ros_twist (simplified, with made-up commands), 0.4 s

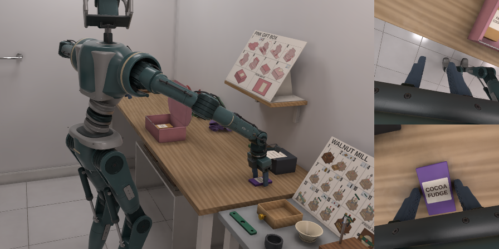R 416 -597 814, 21 -5 -98, -26 -96 -1, 63. L 345 329 971, 17 -5 -99, -18 -98 2, 40. Base. Camera -835 -1482 1586, 63 70 -34, 75 -66 6

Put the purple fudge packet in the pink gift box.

right_twist: {linear: {x: 0.001, y: 0.001, z: 0.000}, angular: {x: 0.00, y: 0.00, z: 0.00}}
right_gripper: {position: 0.057}
left_twist: {linear: {x: 0.000, y: 0.000, z: 0.000}, angular: {x: 0.00, y: 0.00, z: 0.00}}
left_gripper: {position: 0.040}
cmd_vel: {linear: {x: 0.000, y: 0.000}, angular: {z: 0.000}}
